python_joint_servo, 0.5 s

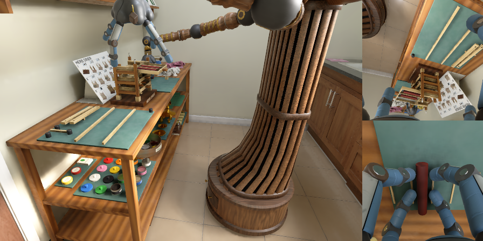R joints 56 75 -90 48 79 -80 -40, 755 -671 839, 0 0 -100, 84 55 0, 41, tips 0 -30 179, 30 0 179, 0 30 179, -30 0 179. L joints 67 90 -71 97 103 -98 -91, 674 404 1188, 5 -25 -97, 56 81 -18, 180, tips 0 100 179, 146 0 157, 0 -99 179, -146 0 158. Torso joints 340. Base. Camera 536 1191 1302, -3 -90 -44, -100 3 0
right.servo_j([0.984, 1.312, -1.569, 0.840, 1.374, -1.399, -0.706])
right.gripper.move(0.041)
right.move_thumb(0.000, -0.030, 0.179)
right.move_index(0.030, 0.000, 0.179)
right.move_middle(0.000, 0.030, 0.179)
right.move_ring(-0.030, 0.000, 0.179)
left.servo_j([1.163, 1.569, -1.242, 1.684, 1.799, -1.714, -1.594])
left.gripper.move(0.180)
left.move_thumb(0.000, 0.100, 0.179)
left.move_index(0.146, 0.000, 0.157)
left.move_middle(0.000, -0.099, 0.179)
left.move_ring(-0.146, 0.000, 0.158)
torso.move(0.340)
base.move(0.000, 0.000, 0.000)

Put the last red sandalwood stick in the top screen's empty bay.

right.servo_j([0.969, 1.299, -1.579, 0.804, 1.377, -1.377, -0.723])
right.move_index(0.030, 0.000, 0.180)
left.servo_j([1.161, 1.569, -1.242, 1.682, 1.799, -1.714, -1.594])
left.move_middle(0.000, -0.100, 0.179)
